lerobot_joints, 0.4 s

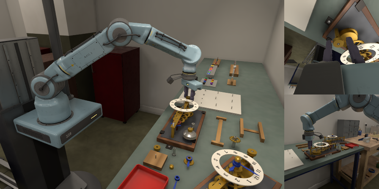R joints -24 51 9 65 -29 76 -38, 634 301 91, 0 0 -100, 76 -65 1, 34. Torso joints 532. Base. Camera 781 -530 461, -39 83 -41, 91 42 0
{"j1.pos": -23.5, "j2.pos": 51.2, "j3.pos": 8.7, "j4.pos": 64.8, "j5.pos": -29.2, "j6.pos": 76.0, "j7.pos": -38.4, "grip.pos": 48, "t1.pos": 532.4, "forward.pos": 0.0, "left.pos": 0.0, "turn_left.pos": 0.0}

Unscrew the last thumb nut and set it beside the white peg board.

{"j1.pos": -29.3, "j2.pos": 53.4, "j3.pos": -3.5, "j4.pos": 59.8, "j5.pos": -19.8, "j6.pos": 78.7, "j7.pos": 7.3, "grip.pos": 48, "t1.pos": 532.4, "forward.pos": 0.0, "left.pos": 0.0, "turn_left.pos": 0.0}
